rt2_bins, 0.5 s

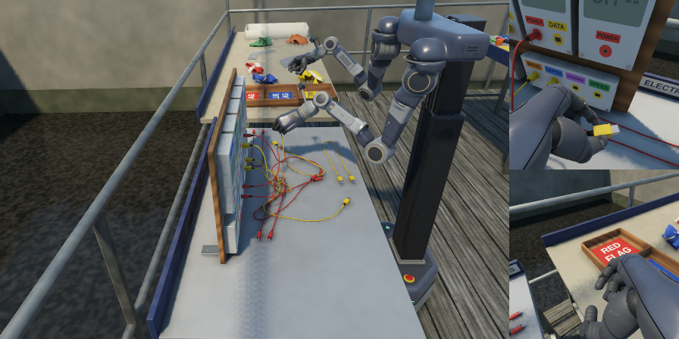R 457 -466 244, 49 38 -79, 64 -76 3, 14, tips 17 27 106, 17 68 108, 6 43 74, -10 41 66, -21 39 60. L 546 -46 136, 43 -51 -75, -79 -62 -3, 4, tips 17 -33 124, 18 -58 126, 7 -45 63, -10 -42 56, -22 -41 51. Base. Camera 562 1380 809, 5 -85 -53, -100 -4 -3

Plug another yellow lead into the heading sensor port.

0 128 128 128 128 128 128 220 128 128 128 128 128 128 128 128 128 128 128 128 128 128 128 127 155 149 128 127 200 255 129 132 131 128 125 130 128 128 128 128 128 128 128 128 128 128 128 128
